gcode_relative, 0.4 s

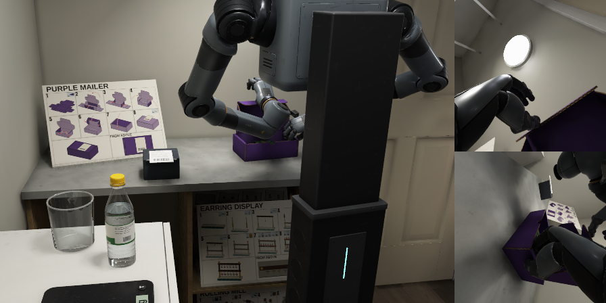R 520 -192 909, 61 1 -79, -1 100 1, 4, tips 17 39 122, 25 59 124, 6 60 122, -14 58 121. L 571 -52 1085, 92 0 -38, -38 1 -92, 33, tips 17 -23 124, 26 -73 125, 6 -72 124, -15 -73 121. Base. Camera -1048 626 1457, 89 -31 -33, -32 -95 2

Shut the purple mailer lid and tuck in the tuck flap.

T1 G91 G1 X0.0 Y0.0 Z0.0 A0.0 B0.0 C0.0 S0.0
T1 M100 (ring) 0.1 2.5 0.6
T2 G91 G1 X6.1 Y0.0 Z-13.8 A-0.2 B16.1 C0.2 S42.2
T2 M100 (thumb) -0.2 5.2 -0.4
T2 M100 (index) 0.1 -1.0 0.0
T2 M100 (middle) 0.0 -2.2 0.5
T2 M100 (ring) 0.3 -1.0 0.0
